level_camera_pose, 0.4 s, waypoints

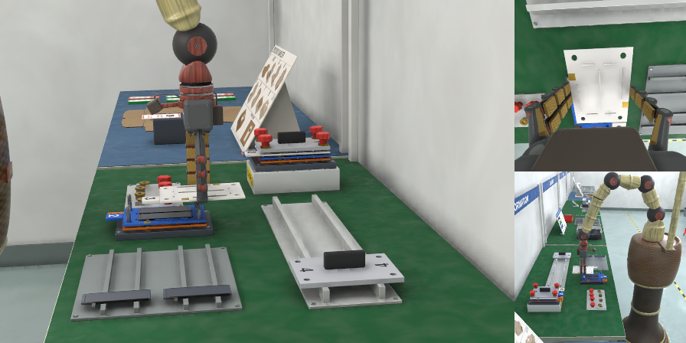R -118 397 1592, 0 100 0, 12 0 -99, 115. Base. Camera 1277, -1 22 97, 100 2 0
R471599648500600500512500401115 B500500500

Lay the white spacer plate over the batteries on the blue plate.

R453600652499600500512500401106
